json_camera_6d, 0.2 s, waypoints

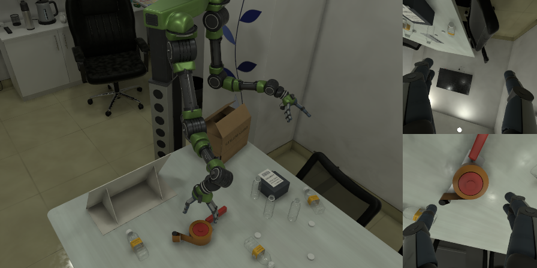R -4 356 1519, -7 87 48, 96 19 -21, 125, tips 0 -72 145, 12 71 147, -12 70 147. L 553 -97 1953, 37 84 -39, 88 -18 45, 126, tips 0 75 146, 12 -74 147, -12 -74 147. Base. Camera 2131, 2 -78 -62
{"right": {"position": [-0.004, 0.356, 1.519], "rotation": [0.272, -0.444, 0.854, 0.959, 0.193, -0.206], "gripper": 0.125, "thumb": [0.000, -0.072, 0.145], "index": [0.012, 0.071, 0.147], "middle": [-0.012, 0.070, 0.147]}, "left": {"position": [0.553, -0.097, 1.953], "rotation": [-0.307, 0.507, 0.805, 0.876, -0.179, 0.447], "gripper": 0.126, "thumb": [0.000, 0.075, 0.146], "index": [0.012, -0.074, 0.147], "middle": [-0.012, -0.074, 0.147]}, "base": [0.000, 0.000, 0.000]}

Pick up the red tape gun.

{"right": {"position": [-0.003, 0.357, 1.519], "rotation": [0.274, -0.448, 0.851, 0.959, 0.194, -0.207], "gripper": 0.125, "thumb": [0.000, -0.072, 0.145], "index": [0.012, 0.071, 0.146], "middle": [-0.012, 0.070, 0.147]}, "left": {"position": [0.553, -0.097, 1.953], "rotation": [-0.307, 0.508, 0.805, 0.876, -0.179, 0.447], "gripper": 0.126, "thumb": [0.000, 0.075, 0.146], "index": [0.012, -0.074, 0.147], "middle": [-0.012, -0.074, 0.147]}, "base": [0.000, 0.000, 0.000]}
